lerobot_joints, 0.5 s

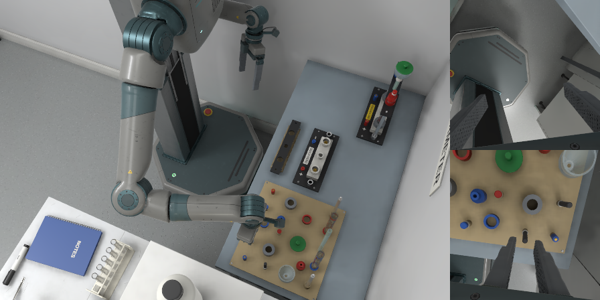R joints 11 55 -23 102 55 -89 22, 468 -480 866, -1 0 -100, 0 -100 0, 30. L joints -34 5 -8 138 -158 98 -121, 200 116 837, 3 -39 -92, 71 -64 29, 128. Torso joints 884. Base. Camera 635 -850 2309, -24 38 -89, 91 41 -6
{"right_j1.pos": 10.8, "right_j2.pos": 55.0, "right_j3.pos": -22.9, "right_j4.pos": 101.5, "right_j5.pos": 54.7, "right_j6.pos": -88.8, "right_j7.pos": 22.3, "right_grip.pos": 23, "left_j1.pos": -33.6, "left_j2.pos": 4.8, "left_j3.pos": -8.0, "left_j4.pos": 138.0, "left_j5.pos": -158.1, "left_j6.pos": 97.6, "left_j7.pos": -121.2, "left_grip.pos": 100, "t1.pos": 884.1, "forward.pos": 0.0, "left.pos": 0.0, "turn_left.pos": 0.0}

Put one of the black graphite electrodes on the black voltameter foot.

{"right_j1.pos": 10.4, "right_j2.pos": 54.3, "right_j3.pos": -23.4, "right_j4.pos": 100.4, "right_j5.pos": 53.6, "right_j6.pos": -87.5, "right_j7.pos": 21.9, "right_grip.pos": 23, "left_j1.pos": -33.6, "left_j2.pos": 4.8, "left_j3.pos": -8.0, "left_j4.pos": 138.0, "left_j5.pos": -158.2, "left_j6.pos": 97.6, "left_j7.pos": -121.1, "left_grip.pos": 100, "t1.pos": 884.1, "forward.pos": 0.0, "left.pos": 0.1, "turn_left.pos": 0.0}
